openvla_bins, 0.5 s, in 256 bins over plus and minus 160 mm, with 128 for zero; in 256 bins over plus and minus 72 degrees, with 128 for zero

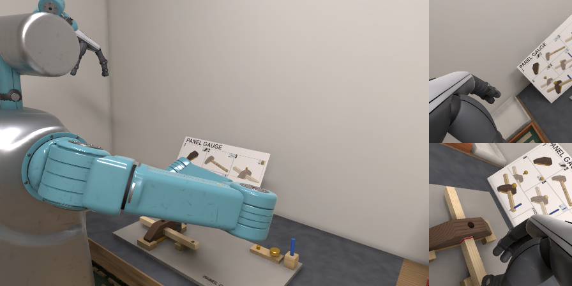R -104 247 950, -4 98 22, 10 -21 97, 32, tips 15 23 124, 21 70 126, 4 70 125. L -425 -241 1050, -4 97 23, -61 15 -77, 96, tips 15 12 123, 21 -106 124, 4 -106 125. Base. Camera 553, 4 -97 -23

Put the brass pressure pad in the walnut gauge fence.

131 126 126 127 176 140 85 128 128 128 128 128 128 128 128 128 128 128 128 128 128 128 255 128 128 128 128 128 128 128 128 128 128 128 128
